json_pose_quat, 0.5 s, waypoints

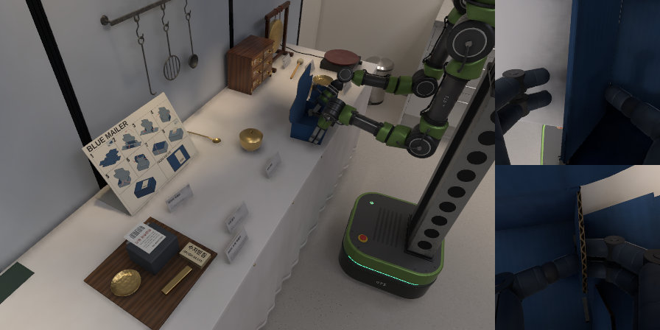R 568 -124 28, 49 -10 -87, -6 -99 9, 0, tips 0 -5 125, 12 10 131, -12 9 130. L 497 85 30, 31 0 -95, 1 -100 0, 52, tips 0 36 135, 12 -35 139, -12 -33 136. Base. Camera 263 1371 1006, 30 -68 -67, -91 -41 1
{"right": {"position": [0.568, -0.124, 0.028], "rotation": [0.050, 0.966, -0.016, 0.254], "gripper": 0.000, "thumb": [0.000, -0.005, 0.125], "index": [0.012, 0.010, 0.131], "middle": [-0.012, 0.009, 0.130]}, "left": {"position": [0.497, 0.085, 0.030], "rotation": [0.001, -0.988, -0.005, -0.157], "gripper": 0.052, "thumb": [0.000, 0.036, 0.135], "index": [0.012, -0.035, 0.139], "middle": [-0.012, -0.033, 0.136]}, "base": [0.000, 0.000, 0.000]}

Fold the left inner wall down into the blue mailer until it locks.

{"right": {"position": [0.566, -0.125, 0.018], "rotation": [0.049, 0.967, -0.016, 0.250], "thumb": [0.000, 0.000, 0.124], "index": [0.012, 0.002, 0.128], "middle": [-0.012, 0.001, 0.127]}, "left": {"position": [0.498, 0.086, 0.023], "rotation": [0.000, -0.988, -0.006, -0.157], "gripper": 0.048, "thumb": [0.000, 0.033, 0.135], "index": [0.012, -0.034, 0.139], "middle": [-0.012, -0.032, 0.135]}}
